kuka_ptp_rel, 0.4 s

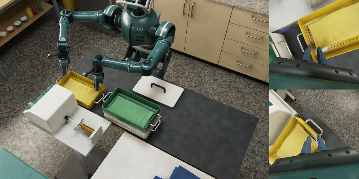R joints 103 58 -104 97 -96 76 -104, 532 -322 97, 28 -4 -96, -57 -81 -13, 21. L joints 88 7 -84 78 72 -88 35, 535 -37 97, 29 -4 -96, -57 -81 -14, 21. Torso joints 299. Base. Camera 1308 813 1420, -52 -36 -77, -52 85 -6

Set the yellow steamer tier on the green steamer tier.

R: PTP_REL {A1 -0.82, A2 1.60, A3 0.37, A4 -1.25, A5 -0.56, A6 -2.38, A7 -18.92}
L: PTP_REL {A1 -1.16, A2 0.87, A3 1.12, A4 0.48, A5 -3.12, A6 -0.66, A7 15.63}
